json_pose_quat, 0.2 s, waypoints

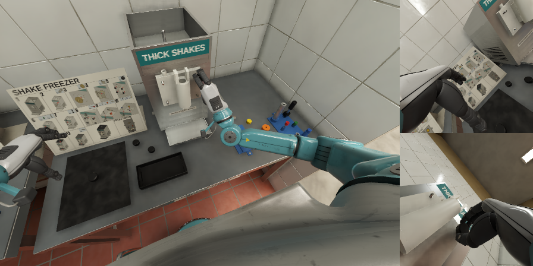R 559 -178 1027, 100 1 0, 0 26 97, 22, tips 16 26 124, 24 62 125, 6 64 124. L 448 279 968, 31 -5 -95, -94 16 -31, 96, tips 15 12 123, 21 -106 124, 4 -106 125. Base. Camera 138 -25 1344, 53 -20 -82, -35 -94 0
{"right": {"position": [0.559, -0.178, 1.027], "rotation": [0.560, 0.429, 0.564, 0.430], "gripper": 0.022, "thumb": [0.016, 0.026, 0.124], "index": [0.024, 0.062, 0.125], "middle": [0.006, 0.064, 0.124]}, "left": {"position": [0.448, 0.279, 0.968], "rotation": [0.101, -0.638, 0.754, -0.120], "gripper": 0.096, "thumb": [0.015, 0.012, 0.123], "index": [0.021, -0.106, 0.124], "middle": [0.004, -0.106, 0.125]}, "base": [0.000, 0.000, 0.000]}

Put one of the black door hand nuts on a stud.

{"right": {"position": [0.562, -0.178, 1.028], "gripper": 0.007, "thumb": [0.019, 0.044, 0.120], "index": [0.022, 0.053, 0.122], "middle": [0.006, 0.058, 0.122]}}
